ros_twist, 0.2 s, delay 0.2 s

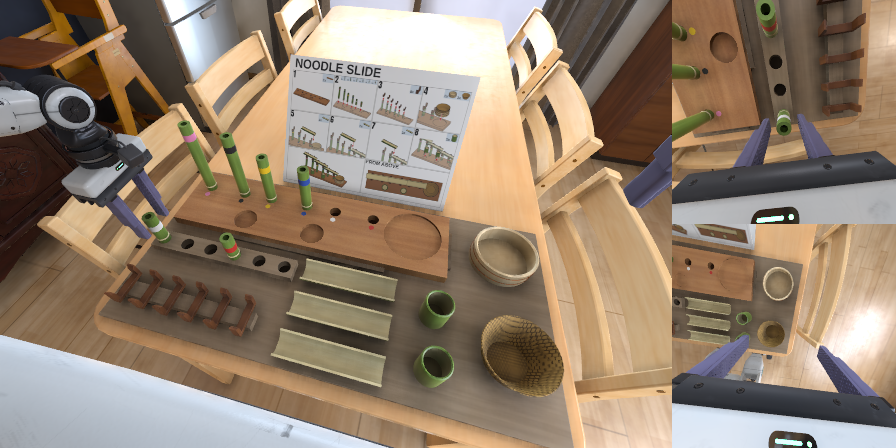R 409 -285 1073, 0 0 -100, 0 -100 0, 128. L 423 477 798, 0 0 -100, -100 1 0, 50. Base. Head 14 52. Camera 143 18 1279, 60 15 -79, 24 -97 0

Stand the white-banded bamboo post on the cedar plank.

right_twist: {linear: {x: 0.000, y: 0.000, z: 0.000}, angular: {x: 0.00, y: 0.00, z: 0.00}}
right_gripper: {position: 0.128}
left_twist: {linear: {x: 0.005, y: -0.002, z: -0.020}, angular: {x: 0.00, y: 0.00, z: 0.00}}
left_gripper: {position: 0.050}
cmd_vel: {linear: {x: 0.000, y: 0.000}, angular: {z: 0.00}}
head: {pan: 0.00, tilt: 0.00}
